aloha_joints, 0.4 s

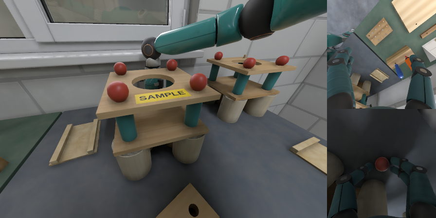R joints 61 57 -61 77 76 -76 107, 517 -325 28, 0 0 -100, 25 -97 0, 40, tips 0 -29 145, 12 28 147, -12 28 147. L joints 110 88 -95 109 -72 83 61, 429 332 293, 0 0 -100, 94 34 0, 126, tips 0 75 146, 12 -74 147, -12 -74 147. Torso joints 474. Base. Head -43 34. Camera 173 -60 305, 60 -56 -57, -68 -73 0
[1.924, 1.535, -1.652, 1.895, -1.262, 1.440, 1.058, 1.00, 0.000, 0.075, 0.146, 0.012, -0.074, 0.147, -0.012, -0.074, 0.147, 1.066, 0.994, -1.062, 1.347, 1.327, -1.330, 1.871, 0.31, 0.000, -0.029, 0.145, 0.012, 0.028, 0.147, -0.012, 0.028, 0.147, 0.474, 0.000, 0.000, 0.000, -0.751, 0.601]

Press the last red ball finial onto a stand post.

[1.924, 1.535, -1.652, 1.895, -1.262, 1.440, 1.058, 1.00, 0.000, 0.075, 0.146, 0.012, -0.074, 0.147, -0.012, -0.074, 0.147, 1.059, 0.986, -1.064, 1.336, 1.319, -1.319, 1.868, 0.09, 0.000, -0.017, 0.143, 0.012, 0.017, 0.145, -0.012, 0.017, 0.145, 0.474, 0.000, 0.000, 0.000, -0.749, 0.601]
